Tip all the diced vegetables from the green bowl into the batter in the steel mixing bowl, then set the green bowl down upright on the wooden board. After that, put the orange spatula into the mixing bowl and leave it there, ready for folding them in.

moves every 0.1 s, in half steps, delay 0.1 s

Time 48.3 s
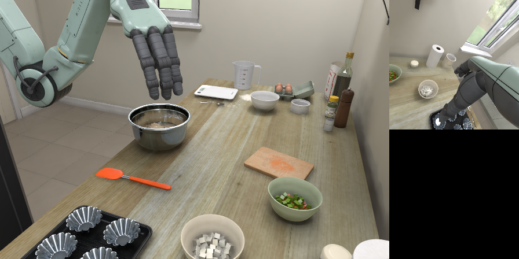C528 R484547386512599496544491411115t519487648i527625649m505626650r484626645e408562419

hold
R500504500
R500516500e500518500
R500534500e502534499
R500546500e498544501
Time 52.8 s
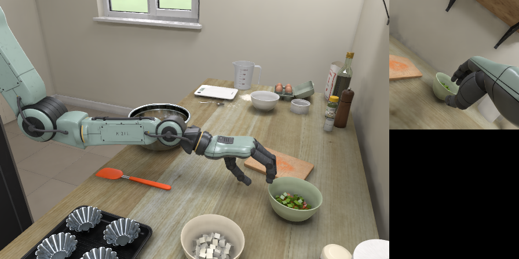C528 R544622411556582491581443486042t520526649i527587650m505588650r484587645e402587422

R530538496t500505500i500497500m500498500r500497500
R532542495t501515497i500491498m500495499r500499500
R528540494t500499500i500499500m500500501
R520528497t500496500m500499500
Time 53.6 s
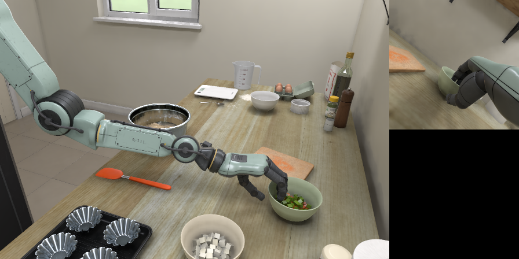C528 R553633410556582491581443486036t520529648i527584650m505584650r484584645e412582421

Ri500499500m500499500r500498500
Rt500503500i500495500m500496500r500495500
Rr500495500
Ri500495500m500496500r500495500
R500500500t500503500i500495500m500496500r500495500
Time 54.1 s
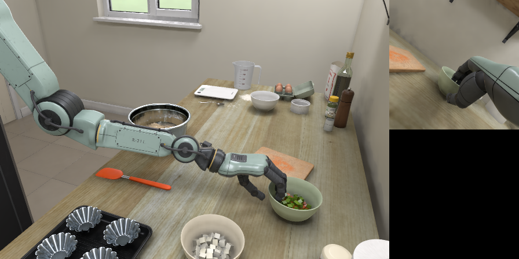C528 R553633410556582491581443486029t520531648i527579650m505580650r484579645e412582421

Ri500495500m500496500r500495500
Rt500503500i500495500m500496500r500495500
Rt500503500i500495500m500495500r500495500
Rt500503500i500495500r500495500
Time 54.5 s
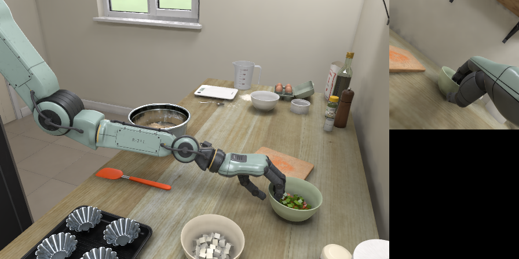C528 R553633410556582491581443486020t520534648i527573650m505575650r484573646e412582421

Rt500503500i500495500m500495500r500498500
Rt499503500i500495500m500495500r500500499
Rt499504500i500495500m500495500
Rt500504500i500494500m500495500r500501500
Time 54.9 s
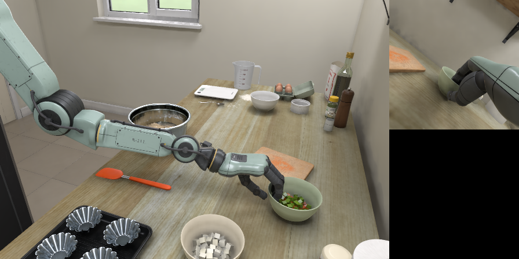C528 R553633410556582491581443486010t519538648i527567650m505569650r484572645e412582421

Rt500504500m500495500
Rt500504500i500499499m500495500
Rt500504500m500496500
Rt500504500
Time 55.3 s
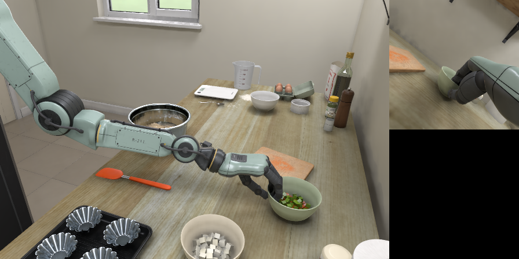C528 R553633410556582491581443486002t520542648i527565650m505563650r484573646e412582421

Rt500505499i500495499m500499499r500499499
Rt502517494i499487496m500495497r500497499
Rt504529487i499480492m501491495r500496498
Rt504531486i499479491m501491495
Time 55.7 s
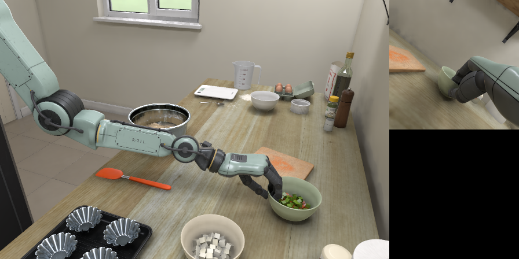C528 R553633410556582491581443486000t520545648i528563650m505562649r484571645e412582421

Rt504532485m501490495r500496499
Rt503531486i498479491r500497499
Ri502478490
hold
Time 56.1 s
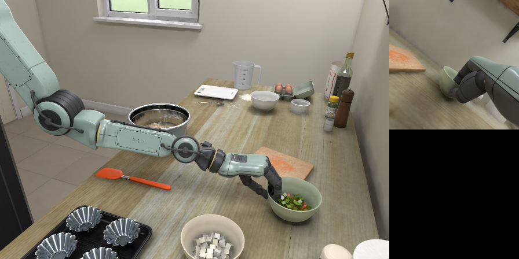C528 R553634410556583491581444486000t520546648i526563650m506561649r484569644e413582421

hold
hold
R499496498
R499494498
hold
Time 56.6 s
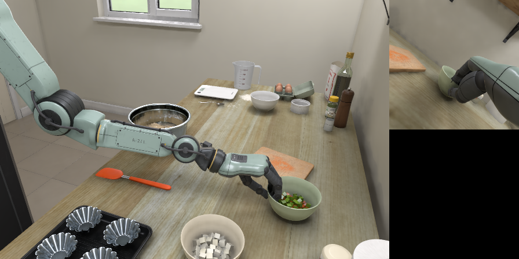C528 R553633410556583491581444486000t521545648i529562650m506561649r484570644e413582421

hold
hold
R498492501
R498486501
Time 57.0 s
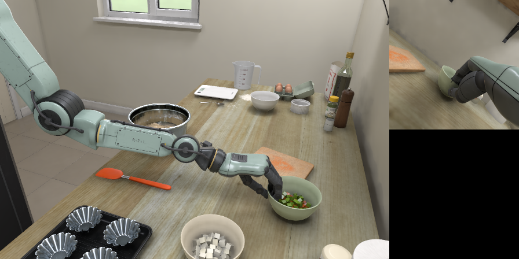C528 R553633410556583491581444486000t521545648i529562650m506561649r484570644e412582421

R491472505498498499500
R482458509498496499500
R471444516498492499500
R459436524496488499500
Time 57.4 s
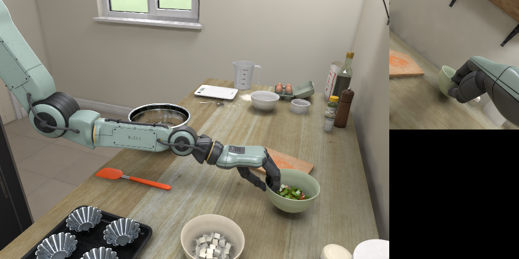C528 R549624412556583492582444489000t521545648i529562650m506561649r484570644e406585421

R448428531494486500500
R444424536494484502500
R440424537496484501500
R438428538496482499500
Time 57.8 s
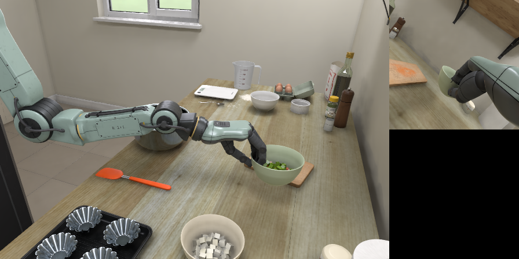C528 R537608420556583494583444501000t521545648i529562650m506561649r484570644e395590423

R434438539494480500500
R432448540492478500500
R429462543490474503500
R425474546490470503500
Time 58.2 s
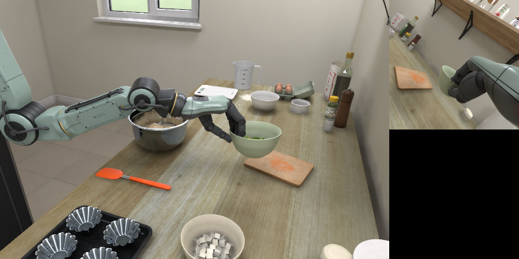C528 R524597428556583498582445516000t521545648i529562650m506561649r484570644e387592423

R422486547490466503500
R420492547490466503500
R418494548490466503500
R418494548488464503500
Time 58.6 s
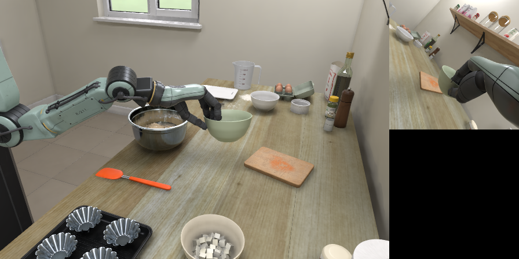C528 R504594440554584505575449543000t521545648i529562650m506561649r484570644e373594424

R420494547488464503500
R422494549490464503500
R420494549490466503500t501532486m500492496r501498500
R420494549488466503500
